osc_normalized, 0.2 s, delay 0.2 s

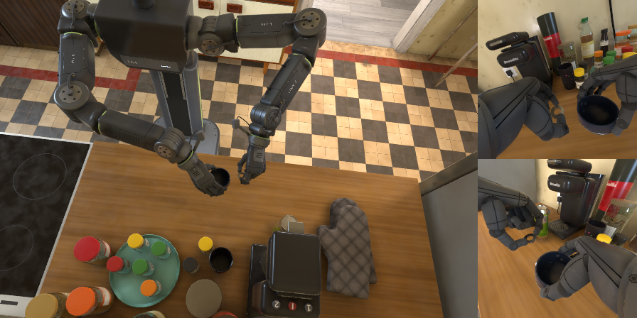R 495 290 109, -26 51 -82, 89 46 0, 61, tips 12 3 104, 18 76 105, 3 76 105, -11 73 102, -24 72 92. L 491 353 139, 26 -38 -89, -95 -27 -16, 10, tips 14 -22 91, 15 -53 92, 5 -37 55, -8 -35 48, -18 -35 44. Camera 826 325 962, -43 2 -90, -10 99 7

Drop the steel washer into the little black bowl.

[0.000, -0.001, 0.000, 0.000, 0.000, 0.000, -0.14, 0.000, 0.000, 0.000, 0.000, 0.000, 0.000, 0.000, 0.000, 0.000, 0.000, 0.000, 0.000, 0.000, 0.000, 0.000, 0.035, -0.095, -0.038, -0.001, -0.013, -0.017, 1.00, 0.000, 0.000, 0.000, 0.000, 0.000, 0.000, 0.000, 0.000, 0.000, 0.000, 0.000, 0.000, 0.000, 0.000, 0.000]
